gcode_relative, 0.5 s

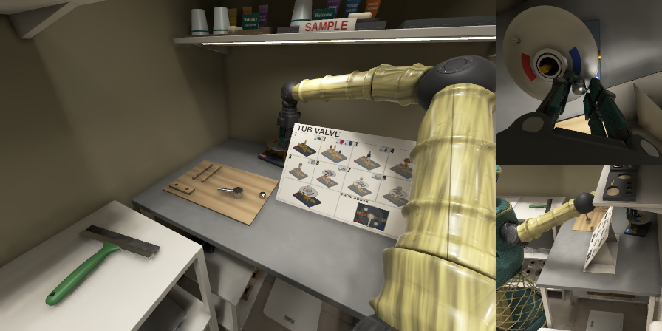R 749 -617 120, 0 0 -100, -100 8 0, 29. Base. Head -30 31. Camera 128 -47 495, 74 -43 -52, -51 -86 0

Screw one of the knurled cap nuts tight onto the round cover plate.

G91 G1 X0.1 Y0.4 Z0.2 A0.1 B0.0 C-1.1 S17.9
